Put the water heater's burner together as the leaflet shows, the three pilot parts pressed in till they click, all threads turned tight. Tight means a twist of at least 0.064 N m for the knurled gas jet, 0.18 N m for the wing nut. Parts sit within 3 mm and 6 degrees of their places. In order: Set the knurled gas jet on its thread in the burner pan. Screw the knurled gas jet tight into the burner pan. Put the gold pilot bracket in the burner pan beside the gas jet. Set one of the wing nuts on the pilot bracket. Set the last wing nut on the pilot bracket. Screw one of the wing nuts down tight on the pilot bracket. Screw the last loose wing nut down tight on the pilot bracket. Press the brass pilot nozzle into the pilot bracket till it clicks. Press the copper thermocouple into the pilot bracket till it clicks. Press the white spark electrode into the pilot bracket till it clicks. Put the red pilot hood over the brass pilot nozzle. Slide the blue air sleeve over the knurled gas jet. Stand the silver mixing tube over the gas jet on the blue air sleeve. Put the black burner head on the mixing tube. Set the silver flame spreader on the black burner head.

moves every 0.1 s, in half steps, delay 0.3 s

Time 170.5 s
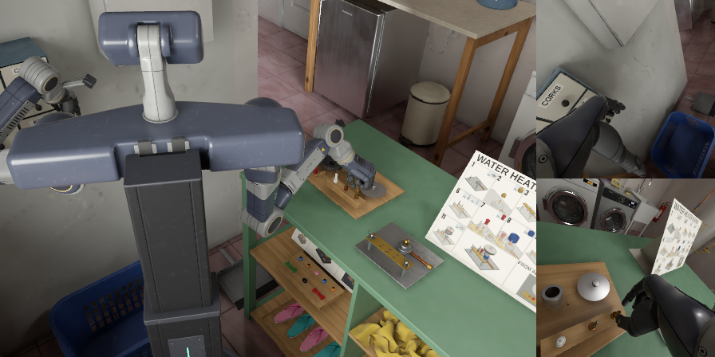C540 R578757547503599513598500480008t515530624i515563626m507544574r490540566l479539560e502741495 L371693536500600500517500401096t515512623i521394624m504394625r487393622l472398604e323680466

hold
hold
Rt500504500i500495500
Rt500505500i500494500
Rt500505500i501494500
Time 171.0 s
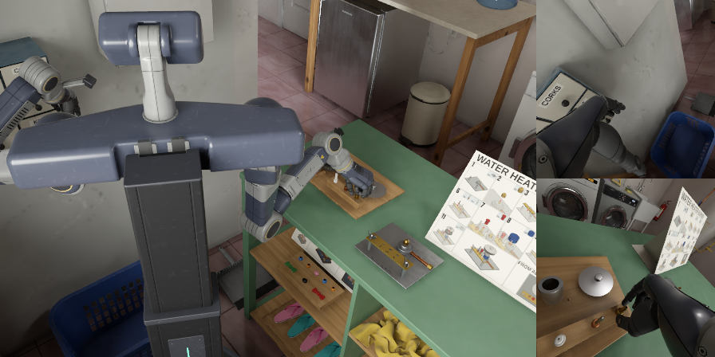C540 R578762547503599513598500480008t515530624i515563626m507544574r490540566l479539560e501742493 L371693536500600500517500401096t515512623i521394624m504394625r487393622l472398604e323680466

Rt500505500i501494500
Rt500505500i501494500
Rt500501499i500496499
Rt501505498i501494497m500500499r500500499l500500499
Rt501507497i501492496m500500497r500500497l500500497
